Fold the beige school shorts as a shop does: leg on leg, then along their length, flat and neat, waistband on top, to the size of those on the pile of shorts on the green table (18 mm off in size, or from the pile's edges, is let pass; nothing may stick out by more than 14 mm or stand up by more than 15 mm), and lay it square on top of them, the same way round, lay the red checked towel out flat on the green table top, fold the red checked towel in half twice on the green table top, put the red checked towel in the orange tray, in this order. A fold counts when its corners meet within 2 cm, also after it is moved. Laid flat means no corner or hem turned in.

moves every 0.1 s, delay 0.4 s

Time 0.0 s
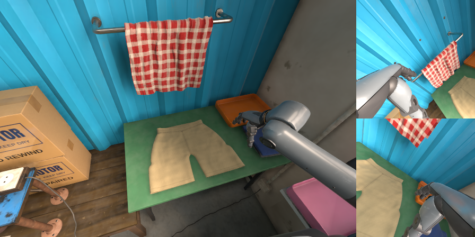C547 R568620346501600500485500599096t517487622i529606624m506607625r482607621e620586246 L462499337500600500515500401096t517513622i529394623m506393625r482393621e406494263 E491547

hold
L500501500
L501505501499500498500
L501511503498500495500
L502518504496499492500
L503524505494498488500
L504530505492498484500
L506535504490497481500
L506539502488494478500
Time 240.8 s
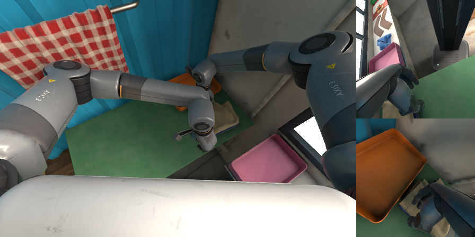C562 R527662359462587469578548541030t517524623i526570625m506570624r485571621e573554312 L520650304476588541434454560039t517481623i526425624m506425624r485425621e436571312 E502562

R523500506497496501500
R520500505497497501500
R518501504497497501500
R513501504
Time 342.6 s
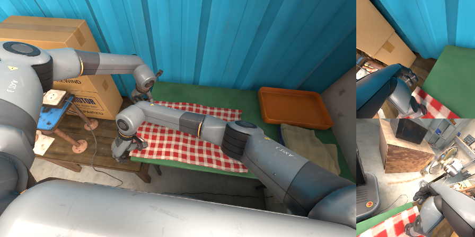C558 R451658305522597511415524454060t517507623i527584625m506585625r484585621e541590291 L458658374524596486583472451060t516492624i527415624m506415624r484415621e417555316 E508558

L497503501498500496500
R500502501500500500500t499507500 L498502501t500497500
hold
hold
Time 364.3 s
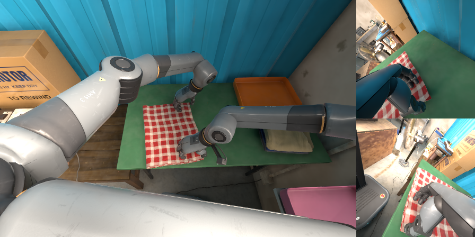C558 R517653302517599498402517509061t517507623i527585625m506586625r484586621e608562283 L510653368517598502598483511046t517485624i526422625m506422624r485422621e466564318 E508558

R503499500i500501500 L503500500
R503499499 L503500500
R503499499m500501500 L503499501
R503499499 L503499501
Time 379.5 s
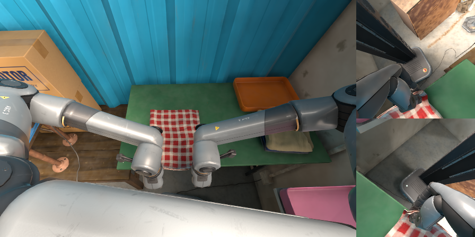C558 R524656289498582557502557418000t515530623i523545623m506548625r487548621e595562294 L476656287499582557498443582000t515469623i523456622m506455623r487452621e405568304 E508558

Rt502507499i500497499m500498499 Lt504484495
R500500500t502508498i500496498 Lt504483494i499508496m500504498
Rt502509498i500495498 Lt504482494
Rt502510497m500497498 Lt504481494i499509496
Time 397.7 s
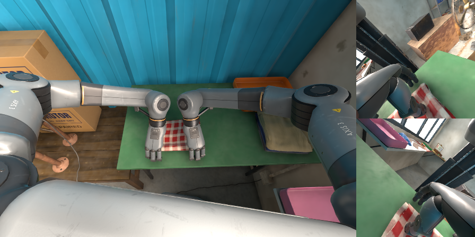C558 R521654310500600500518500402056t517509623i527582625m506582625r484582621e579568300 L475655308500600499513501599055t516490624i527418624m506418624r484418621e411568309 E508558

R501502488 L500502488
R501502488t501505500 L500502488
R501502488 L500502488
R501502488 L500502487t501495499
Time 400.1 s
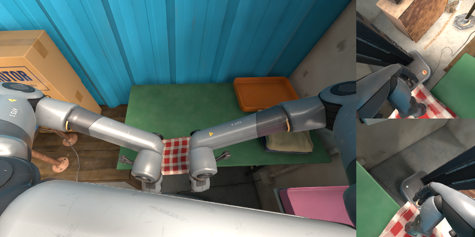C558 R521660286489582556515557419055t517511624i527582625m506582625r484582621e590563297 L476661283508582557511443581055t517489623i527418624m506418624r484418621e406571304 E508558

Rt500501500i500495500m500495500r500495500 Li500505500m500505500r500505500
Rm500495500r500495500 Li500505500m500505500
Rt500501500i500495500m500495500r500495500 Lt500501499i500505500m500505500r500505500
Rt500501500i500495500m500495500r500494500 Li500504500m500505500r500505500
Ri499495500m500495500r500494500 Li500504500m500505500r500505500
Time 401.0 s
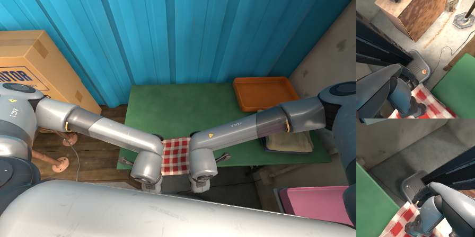C558 R521660286490582557515557420048t517510624i526574625m506574625r485573621e590563297 L476661283508582557511442581047t517490623i526425624m506426624r485426621e406571304 E508558

Ri499494500m500495500r501494500 Li500504500m500505500r500505500
Ri499494500m500495500r501494500 Li500504500m500505500r500505500
Ri499494500m500495500r501494500 Li500504500m500505500r500505500
Ri499494500m500495500r501494499 Li500504500m500505500r500505500
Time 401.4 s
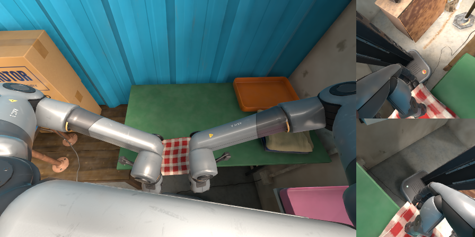C558 R521660286490582556515557420041t517510624i525567625m506568625r486566621e590563297 L476661283508582557511442581042t517490623i526430624m506432624r486432621e406571304 E508558

Ri499493500m500495500r501494499 Li500504500m500505500r500505500
Ri499493500m500495500r501494500 Li500504500m500505500r500505500
Ri499493499m500495500 Li500504500m500505500r500505500
Ri499493498m500495500r500495500 Li500504500m500505500r500505500
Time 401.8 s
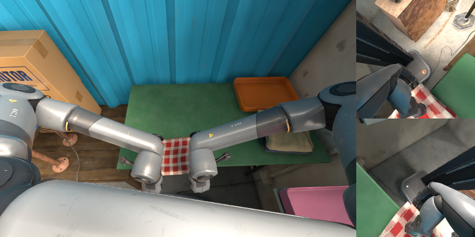C558 R521660286490582556515557420034t517510624i525559625m506562625r486558621e590563297 L476661283508582557511442581036t517490623i525435624m506438625r486438621e406571304 E508558

Rm500494500r500495500 Li500504500m500505500r500505500
Rm500494500 Li500504500m500505500r500505500
Rm500494500 Li500505500m500505500r500505500
Rt501521498i500496498m500497498 Li500505500m500504500r500505500
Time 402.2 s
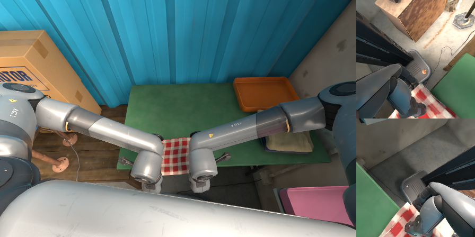C558 R521660286490582556515557420027t517510624i524551625m506555625r487552621e590563297 L476661283508582557511442581031t517490623i525440624m506445625r487444621e406571304 E508558

Rt502534494i499488495m500495496 Li500505500
Rt503543489i499483492m500492495 Li500505500
Li500505499
Rt504538488m500493497 Lt501480498i500506497m500504498
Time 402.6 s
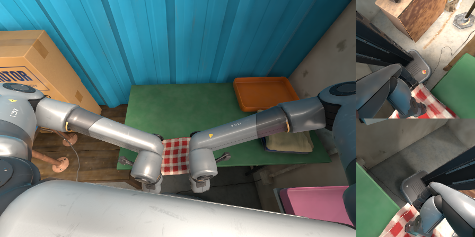C558 R521660286490582556515557420021t517510624i524548624m506548625r487547621e590563297 L476661283508582557511442581025t517490623i524445625m506451625r487450621e406571304 E508558

Lt502467494i499511494m500507496
Rt504536488 Lt503459490i499515493m500509495
Rt504536488 Lt503463490
R502505500 L499503500t504464489i499511495
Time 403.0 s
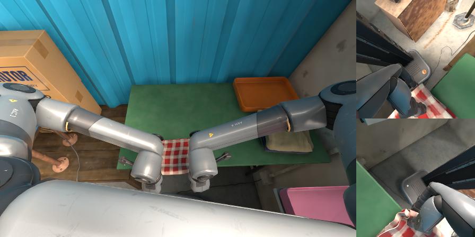C558 R521659287489581558515559420004t516521623i523539621m506544622r487547621e591563297 L476661283508582557511442581021t517489623i524451624m506453625r487453621e406571304 E508558

R501504501t504536488 L499503501t504464489i499509495e502498502
R501503502 L499503502t504463488
R501503502t505536488 L499503503
R501502503 L499502503
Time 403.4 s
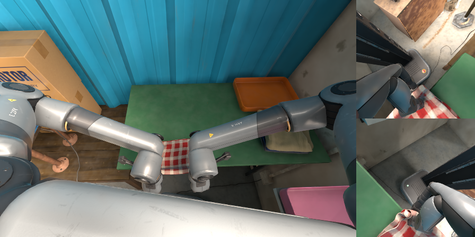C558 R521659287489581558515559420003t516522623i523540621m506544623r487547621e590563297 L476659284508581558511441580003t516479623i523461620m506459621r487453621e406571304 E508558

R500502503 L499502504t504464488
R500502504 L499502504
R500501505 L499501505i499511494
R500501505 L499501505
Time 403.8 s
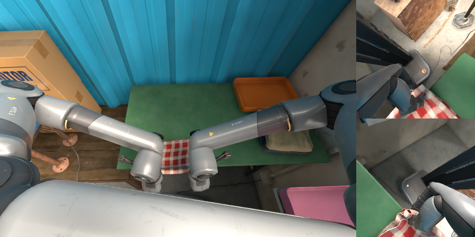C558 R521658287489581557515558420002t516525623i523541621m506545623r487547621e590562297 L476659285508581558511442580002t516477623i523460621m506459621r487453621e406570305 E508558

R500501505 L500501505
R500500505 L500501505t504467488
R500500504 L499500505
R500500504i499487493 L499500505
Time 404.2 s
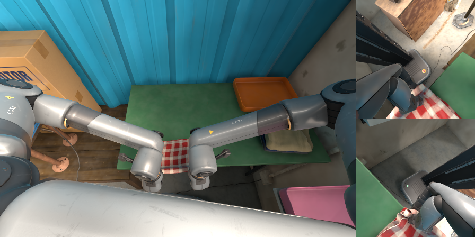C558 R521658288489582557515558420001t516527623i523542622m506545623r487547621e590562297 L476658285508581557511442581000t516474623i523457622m506457622r487453621e406569305 E508558

R500499504 L500499504
R500497503 L500497502t503472490i499512494m500505497
R501495502 L500495501t503477493i499510496m500504498
R501495500t504526491i499489494m500495497 L500495500t502480494i499508496m500503498
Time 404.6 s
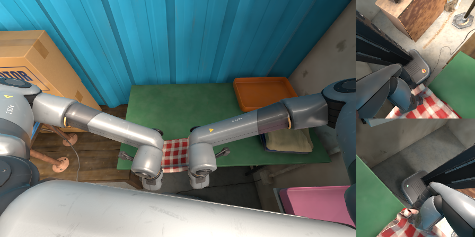C558 R520657289489582556515557419000t516527623i523543622m506545623r487547621e591561297 L476658286508582557511442581000t517472623i523456623m506456623r487453621e406568305 E508558

R500496499t503523493i499490495m500495498 L500495499t502479493i499509496m500504498
R500497498t503524492 L500496498t502485496i500505498m500502499
R500497498t503519494i499492496m500496498 L500497498
Rt502514497i500494498m500497499
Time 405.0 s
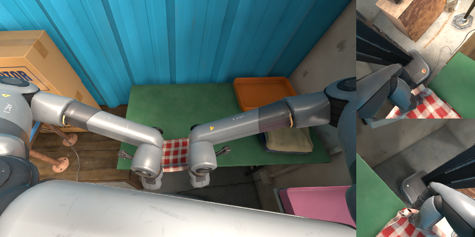C558 R521656290490582556515557419000t516528623i523544623m506545623r487547621e591560297 L476656287508582557511443581000t516472623i523456623m506455623r487453621e405567305 E508558

hold
hold
Rt502514496
hold
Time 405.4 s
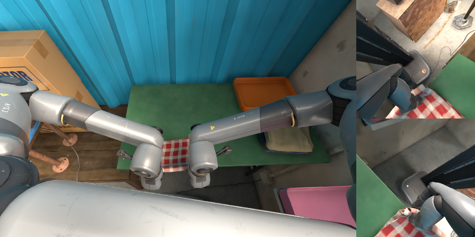C558 R521654289490582556515557419000t516529623i523545623m506546624r487547621e591559297 L476655286508582557511443581000t516472623i523456623m506455623r487453621e405566305 E508558

hold
R500496502 L500495501499500500500
R500492504499500500500 L500490503498499500500
R500489505498499500500 L499487505
R500487505498499500500 L500487506499499500500
R500486506498499499500 L500486506498499500500
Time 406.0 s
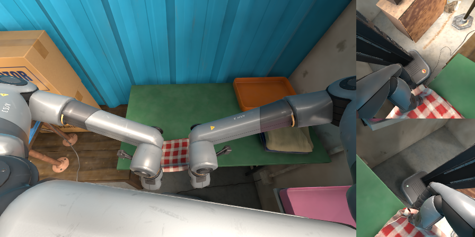C558 R521654289490582556515557419000t516529623i523545623m506545624r487547621e591559297 L476654286508582557511443581000t516472623i523456623m506455623r487453621e405566305 E508558

R500485506498499499500 L500485506497499501500
R500484507498499499500 L500484507497499501500
R500483508497499500500e501487500 L499483508498499500500
R500483508497499500500 L499483508498499500500
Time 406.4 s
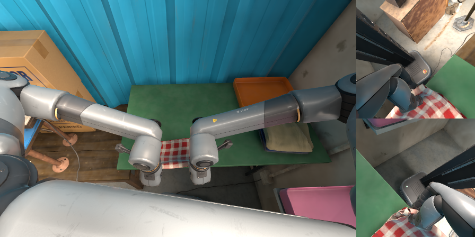C558 R521649291489583554516555418000t516529623i523545623m506545624r487547621e593556297 L476649288507583555510445583000t516472623i523456623m506455624r487453621e403563305 E508558

R500482508498499499500 L500482509498499501500e498484502
R500481509 L500481509e498485501
R501479510 L500479510e497487498
R501477510501500500500 L501477511501500500500e496486498
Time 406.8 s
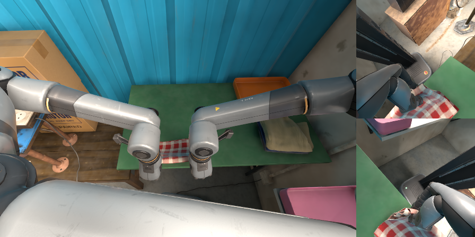C558 R520641294489586550518551416000t516529623i523545623m506545624r487547621e594551297 L476641291506586551509448585000t516472623i523456623m506455624r487453621e401557304 E508558

R501476511 L501476511502500500500e496486498
R502476512501500500500 L502476511e498486499
R503477513501500501500 L503477512501500500500
R504481512501500501500 L504480512501500500500
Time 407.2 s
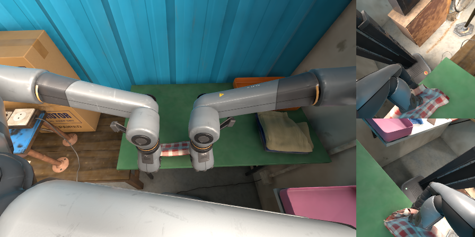C558 R521633298489586549519550416000t516529623i523545623m506545624r487547621e595546296 L476632295505586550508450586000t516472623i523456623m506455624r487453621e400551304 E508558

R504484511502500500500 L504483511501500500500
R504488510502500500500 L504488509502500500500
R505491508502500500500 L505491509503499500500
R507493508502499500500 L507493508503498500500
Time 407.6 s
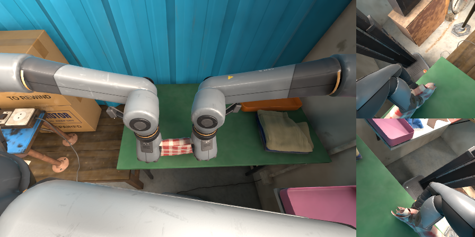C558 R522622303488586550518552416000t516529623i523545623m506545624r487547621e598539294 L477622301505585552508448585000t516472623i523456623m506455624r487453621e399545304 E508558

R510494509503498501500 L509494507
R512495509503498501500 L512495507502499500500
R514495508502499501500 L515495507503498500500
R516495508502499501500 L516495506503498499500
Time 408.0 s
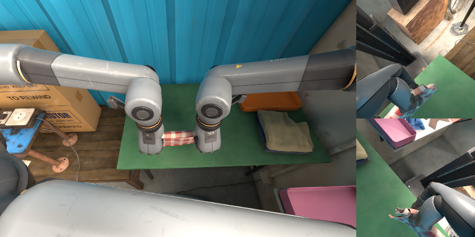C558 R524617307488584553519554418000t516529623i523545623m506545624r487547621e601536292 L479616305505584554507446584000t516472623i523456623m506455624r487453621e400542304 E508558

R517496508503499500500 L517496505503499499500
R519496507503499500500 L519496505503499500500
R520497507502498501500 L520496505503499500500
R521497507502498501500 L522497505503498500500
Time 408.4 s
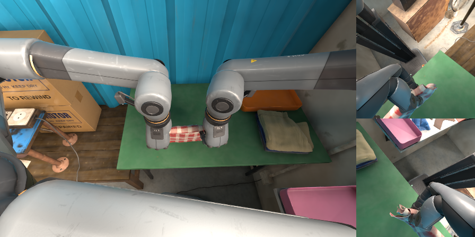C558 R529614311485582555520557421000t516529623i523545623m506545624r487547621e606534287 L485614308503582557505443582000t516472623i523456623m506455624r487453621e405542308 E508558

R522497507502499500500 L523497504
R523498507502499500500 L523497503502499499500
R523498506502499501500 L523498503502499499500
R522498505502499501500 L523498503502499500500e526499509
